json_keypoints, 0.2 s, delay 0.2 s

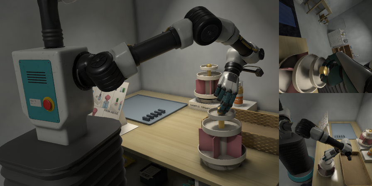R 348 -470 1028, -15 40 -90, -96 -29 4, 24, tips 15 29 124, 24 68 125, 7 68 126, -10 41 59, -22 41 54. Base. Camera -636 -663 1399, 84 47 -28, 46 -88 -9
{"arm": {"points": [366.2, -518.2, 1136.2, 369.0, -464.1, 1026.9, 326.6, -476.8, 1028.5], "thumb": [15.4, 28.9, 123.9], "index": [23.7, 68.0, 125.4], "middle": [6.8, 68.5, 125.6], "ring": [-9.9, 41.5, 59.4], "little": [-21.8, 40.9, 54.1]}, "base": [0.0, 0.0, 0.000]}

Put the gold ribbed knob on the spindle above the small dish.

{"arm": {"points": [348.9, -521.8, 1136.4, 361.9, -471.5, 1027.2, 332.3, -470.6, 1028.1], "thumb": [15.1, 32.7, 123.0], "index": [22.8, 65.2, 124.3], "middle": [6.6, 64.5, 124.0], "ring": [-9.9, 41.5, 59.2], "little": [-21.2, 40.2, 55.0]}, "base": [0.0, 0.1, 0.000]}
